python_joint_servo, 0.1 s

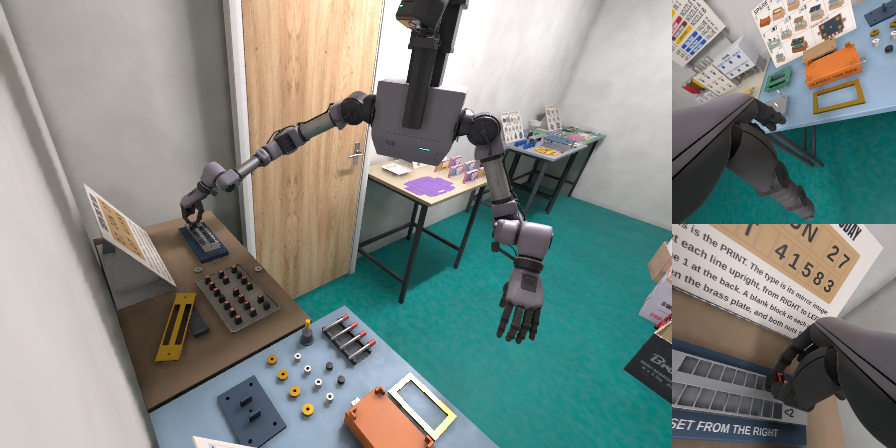R joints -11 59 68 40 -36 40, 369 -759 90, 1 1 -100, 71 -70 0, 4, tips 15 34 124, 22 59 125, 5 45 63, -12 42 56, -28 39 51. L joints 3 30 117 25 -80 13, 487 386 198, 0 0 -100, -100 0 0, 96, tips 15 12 123, 26 -105 124, 5 -106 125, -16 -106 122, -40 -102 103. Torso joints 594. Base. Camera 1214 162 795, -81 -29 -51, -38 92 8
right.servo_j([-0.184, 1.025, 1.184, 0.706, -0.636, 0.698])
right.gripper.move(0.004)
right.move_thumb(0.015, 0.034, 0.124)
right.move_index(0.022, 0.059, 0.125)
right.move_middle(0.005, 0.045, 0.063)
right.move_ring(-0.012, 0.042, 0.056)
right.move_little(-0.028, 0.039, 0.051)
left.servo_j([0.057, 0.529, 2.036, 0.440, -1.396, 0.233])
left.gripper.move(0.096)
left.move_thumb(0.015, 0.012, 0.123)
left.move_index(0.026, -0.105, 0.124)
left.move_middle(0.005, -0.106, 0.125)
left.move_ring(-0.016, -0.106, 0.122)
left.move_little(-0.040, -0.102, 0.103)
torso.move(0.594)
base.move(0.000, 0.000, 0.000)

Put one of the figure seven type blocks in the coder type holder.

right.servo_j([-0.128, 0.981, 1.111, 0.704, -0.620, 0.622])
right.gripper.move(0.000)
right.move_thumb(0.016, 0.041, 0.122)
right.move_index(0.021, 0.052, 0.123)
right.move_little(-0.027, 0.040, 0.051)
left.servo_j([0.058, 0.527, 2.036, 0.439, -1.397, 0.232])
